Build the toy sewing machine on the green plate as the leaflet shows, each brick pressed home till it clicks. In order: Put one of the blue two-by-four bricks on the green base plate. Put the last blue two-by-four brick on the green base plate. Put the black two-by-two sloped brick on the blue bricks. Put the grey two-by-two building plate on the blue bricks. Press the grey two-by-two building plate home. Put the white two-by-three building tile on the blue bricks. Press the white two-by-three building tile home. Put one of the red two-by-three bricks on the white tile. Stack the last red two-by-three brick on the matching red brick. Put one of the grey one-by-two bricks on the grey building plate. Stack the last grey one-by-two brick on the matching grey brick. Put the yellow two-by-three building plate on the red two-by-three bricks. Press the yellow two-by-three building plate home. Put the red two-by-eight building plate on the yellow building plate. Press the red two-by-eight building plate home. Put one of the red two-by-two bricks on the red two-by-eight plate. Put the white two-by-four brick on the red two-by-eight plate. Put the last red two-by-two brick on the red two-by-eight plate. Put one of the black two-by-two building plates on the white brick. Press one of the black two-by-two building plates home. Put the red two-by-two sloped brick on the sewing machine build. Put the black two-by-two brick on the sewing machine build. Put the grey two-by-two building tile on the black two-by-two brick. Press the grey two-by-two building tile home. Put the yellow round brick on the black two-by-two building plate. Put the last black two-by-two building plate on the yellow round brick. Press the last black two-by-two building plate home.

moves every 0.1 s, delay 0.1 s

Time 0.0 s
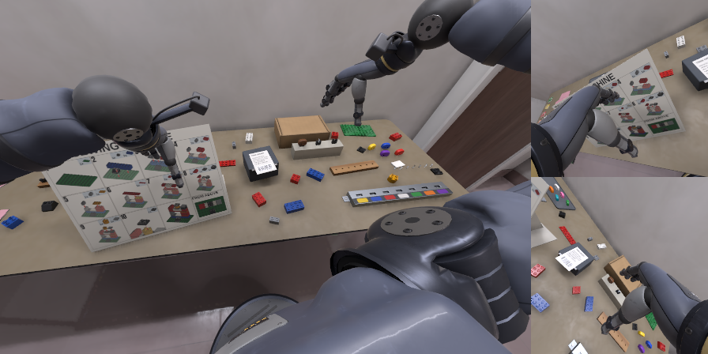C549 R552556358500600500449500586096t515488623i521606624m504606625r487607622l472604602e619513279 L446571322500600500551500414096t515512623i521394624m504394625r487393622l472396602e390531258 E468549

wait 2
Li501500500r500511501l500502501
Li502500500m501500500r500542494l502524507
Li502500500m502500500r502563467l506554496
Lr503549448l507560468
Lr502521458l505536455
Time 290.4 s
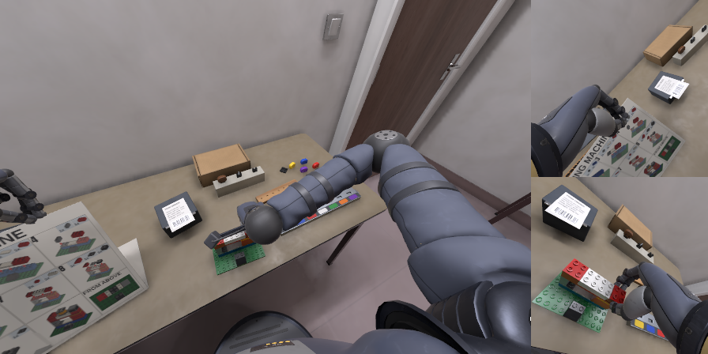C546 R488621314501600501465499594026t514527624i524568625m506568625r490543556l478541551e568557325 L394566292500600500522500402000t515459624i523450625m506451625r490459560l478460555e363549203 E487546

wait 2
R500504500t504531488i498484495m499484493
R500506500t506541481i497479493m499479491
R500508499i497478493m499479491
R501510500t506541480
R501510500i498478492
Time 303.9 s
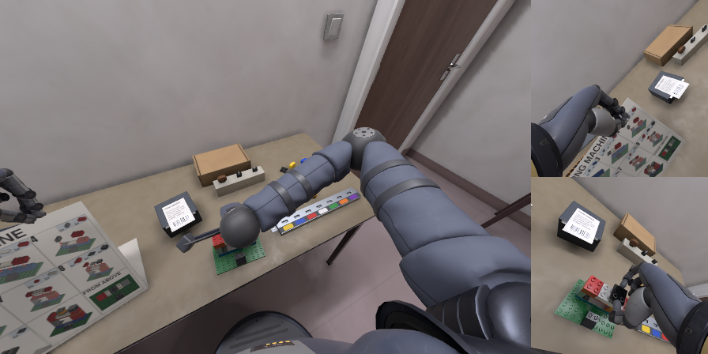C546 R477618310501600500466500594016t517525607i517567608m506545563r490542556l478541551e555556326 L394566292500600500522500402000t515459624i523450625m506451625r490459560l478460555e363549203 E487546

hold
hold
hold
hold
R501500501497500502500
R501500501495500503500
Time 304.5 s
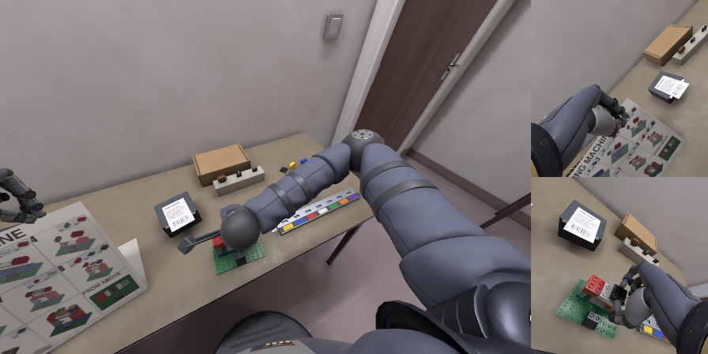C546 R477619310500600500466500594016t517525607i517567608m506545563r490542556l478541551e555557326 L394566292500600500522500402000t515459624i523450625m506451625r490459560l478460555e363549203 E487546

R501500501494499504500
R501501501494499504500
R501503500
R500506500
R500506500
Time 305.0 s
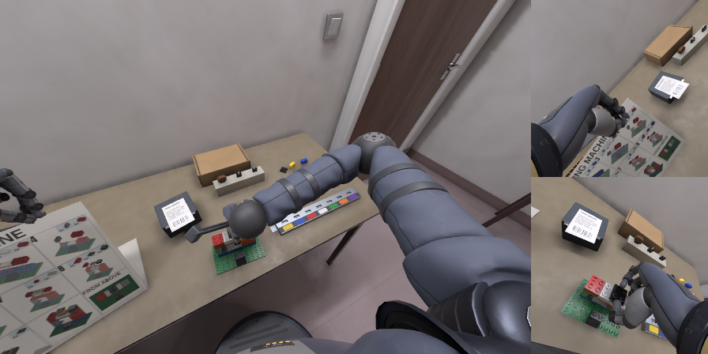C546 R477619310494599491465506593016t517525607i517567608m506545563r490542556l478541551e561559325 L394566292500600500522500402000t515459624i523450625m506451625r490459560l478460555e363549203 E487546

R500504500
R500502500
R500502500
hold
hold
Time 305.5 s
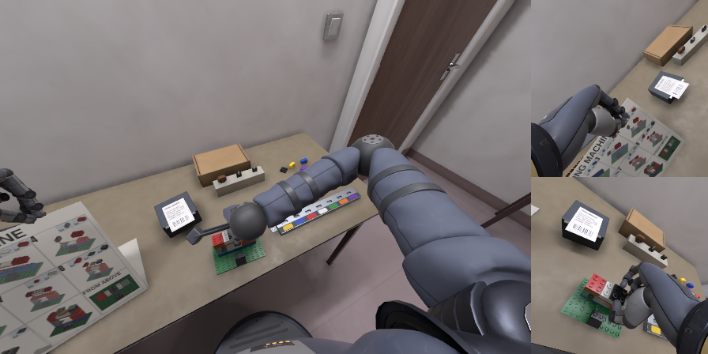C546 R477621310494599491465506593016t517525607i517567608m506545563r490542556l478541551e561560325 L394566292500600500522500402000t515459624i523450625m506451625r490459560l478460555e363549203 E487546

hold
R500501500
R500500500t499507497i501492497
Rt500503499i501497499
Rt500499500i500501500
Rt500498500i500502500
Rt499496501i499504500
Rt499495500i499505500
Ri499505499m500499505r500500502l500499501
Rm500498507r500498506l501498505
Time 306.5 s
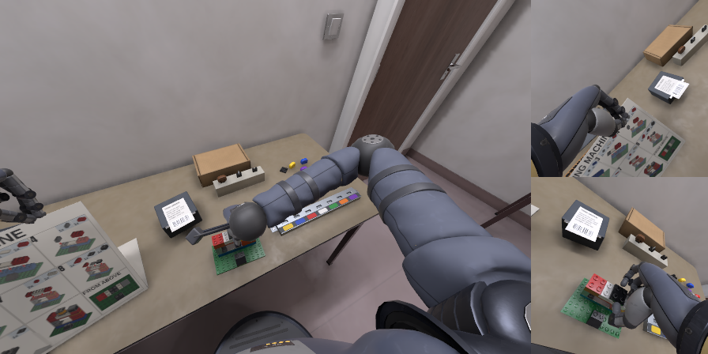C546 R477621310494599491465506593023t516520607i517572608m506545563r490542557l478541551e561560325 L394566292500600500522500402000t515459624i523450625m506451625r490459560l478460555e363549203 E487546

Rm500498507r500500505l500499504
Rt500500499m500500506r500500502l500499503
R500499500m500500504r500500502l500500502
R500495499505500497500m500500503
R500491497509500494500r500500502l501500502
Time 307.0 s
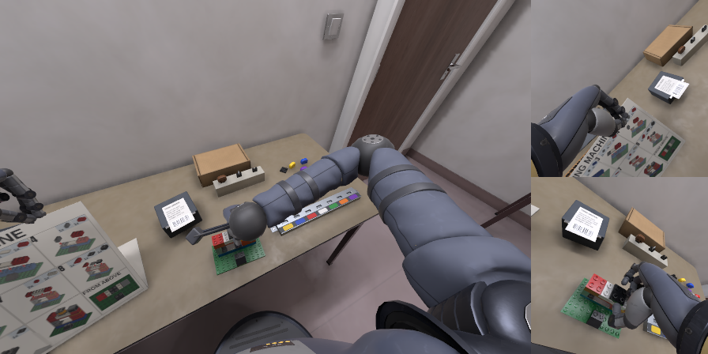C546 R477621310494599491465506593024t516519606i516574607m506543573r490541562l478539556e561560325 L394566292500600500522500402000t515459624i523450625m506451625r490459560l478460555e363549203 E487546

R504493486507500495500r500500502e481492502
R509498478l501500502e488499500
R508503484e495505499
R503506494r500499501e497505499
R500507500e499502500
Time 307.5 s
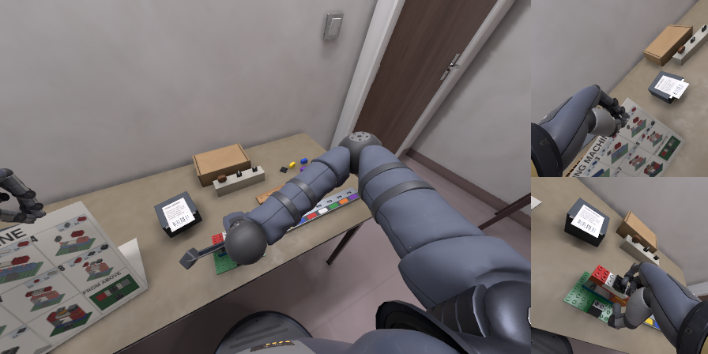C546 R480620304500600500465500594024t516519606i516574607m506543574r490541565l479539559e554559326 L394565292500600500522500402000t515459624i523450625m506451625r490459560l478460555e363549203 E487546

R500508500i500500501r500499501
R500509500
R500511500
R501512501i500501502
R501513500i499502503
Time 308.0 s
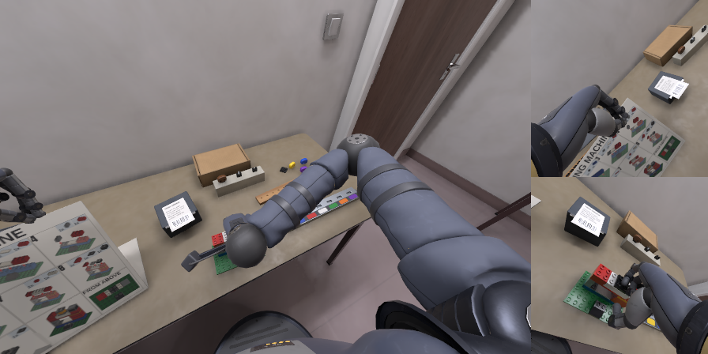C546 R479622304499600502465498594023t516519606i517572605m506543574r490540566l479539559e553560326 L393565292500600500522500402000t515459624i523450625m506451625r490459560l478460555e363549203 E487546

R501513500i499503504
Ri499504505
Ri499504506
Ri499505506
Ri498505507
Ri498506507
R501511500
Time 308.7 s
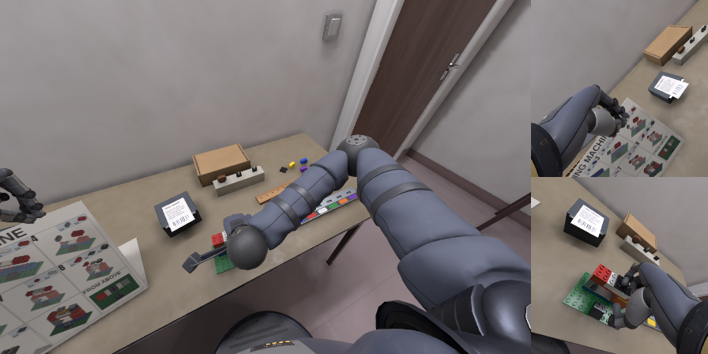C546 R479622305498600503465496594023t516519606i517572605m506543574r490540566l479539559e553560326 L393565292500600500522500402000t515459624i523450625m506451625r490459560l478460555e363549204 E487546

R501503499i498507507
R501492498i498508507
R501482500
R501474501i500503501e501482501
R501471500i501496496e502479502
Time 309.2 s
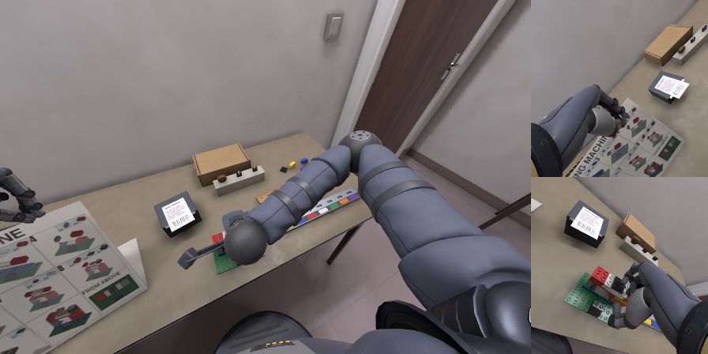C546 R480617303500600501465499594026t516519606i515579613m506543574r490540566l479539559e554558326 L394565292500600500522500402000t515459624i523450625m506451625r490459560l478460555e363549203 E487546

R500474499i501495495
R500485500
hold
R500500500
hold
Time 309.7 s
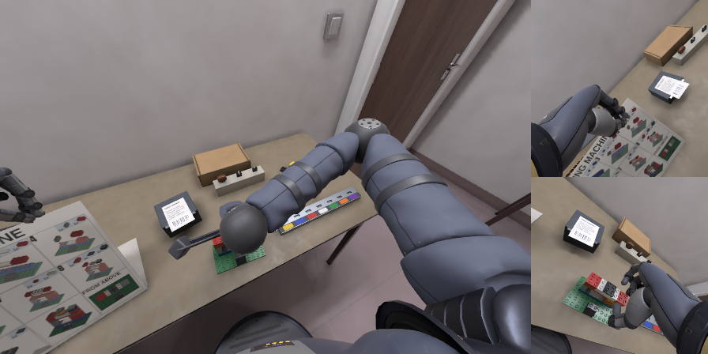C546 R480607303500600500465500594024t516519606i516574608m506543574r490540566l479539559e555551326 L394565292500600500522500402000t515459624i523450625m506451625r490459560l478460555e363549203 E487546

hold
Rt501499504i500503505m500500504
Rt501492513i501513515m499505523
Rt500481517i503524516m499528544
Rt500473512i507522510m500552543
Rt501478503i504514501m501554524
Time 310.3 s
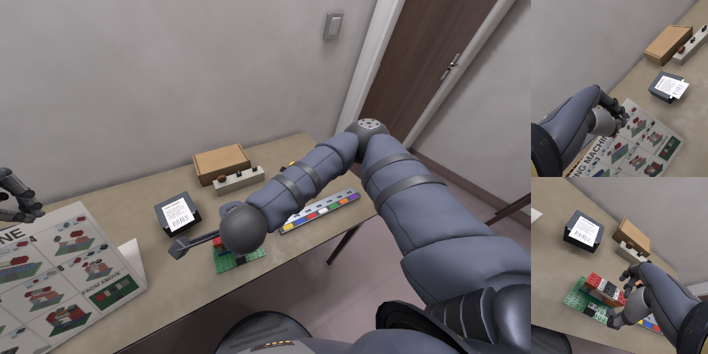C546 R480607303500600500465500594057t517505622i518596625m505559612r490540566l479539559e554551326 L394565292500600500522500402000t515459624i523450625m506451625r490459560l478460555e363549203 E487546

Rt498489499i504507499m501535505
Rt498496499m501516500
hold
Rm500502500
B500500498
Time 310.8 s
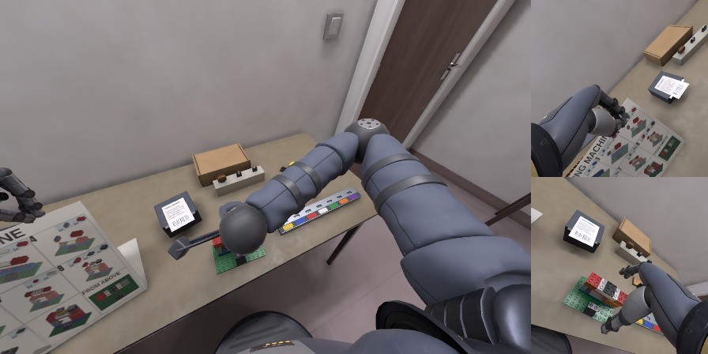C546 R480607303500600500465500594096t515488623i523606624m506607626r490540566l479539559e554551326 L394565292500600500522500402000t515459624i523450625m506451625r490459560l478460555e363549203 E487546

B500500491
B500500482
B500500472
B500500464
L501500501 B500500456
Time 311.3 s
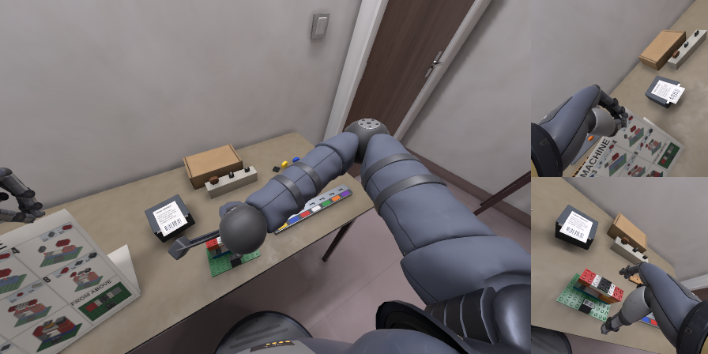C546 R480607303500600500465500594096t515488623i524606624m506607625r490540566l479539559e553551327 L394565292500600500522500402000t515459624i523450625m506451625r490459560l478460555e363549201 E487546

R501500500 L501500501 B500500449
B500500442
B500500437
R501500500 B500500432
R501500500 L501499500 B500500427
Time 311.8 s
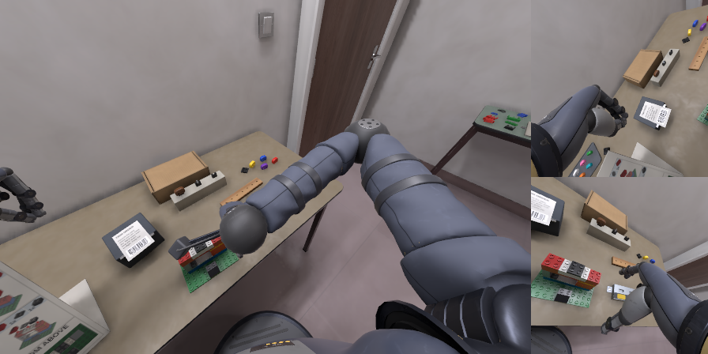C546 R480607303500600500465500594096t515488623i524606624m506607625r490540566l479539559e555551326 L394565292500600500522500402000t515459624i523450625m506451625r490459560l478460555e363549203 E487546

B500500423
R501500500 L501500501 B500500421
B500500419
B500500419
B500500419
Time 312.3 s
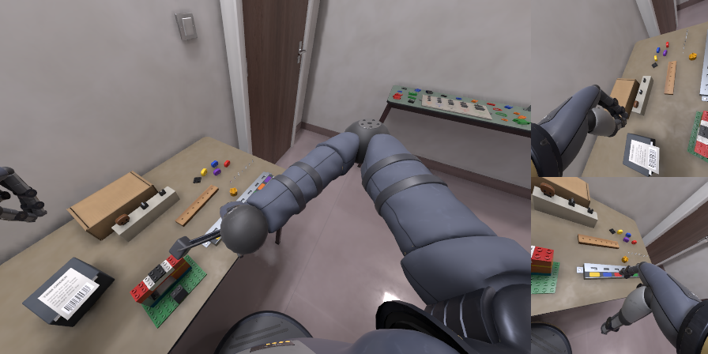C546 R480607303500600500465500594096t515488623i524606624m506607625r490540566l479539559e551551328 L394565292500600500522500402000t515459624i523450625m506451625r490459560l478460555e364549199 E487546

B500500421
B500500423
B500500427
B500500431
B500500437
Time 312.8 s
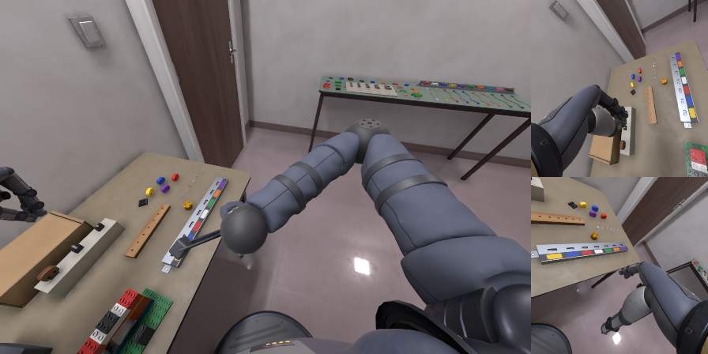C546 R480607303500600500465500594096t515488623i524606624m506607625r490540566l479539559e552551328 L394565292500600500522500402000t515459624i523450625m506451625r490459560l478460555e363549200 E487546

L500499499 B500500443
B500500450
L500500499 B500500457
R499500500 B500500465
L499500499 B500500473
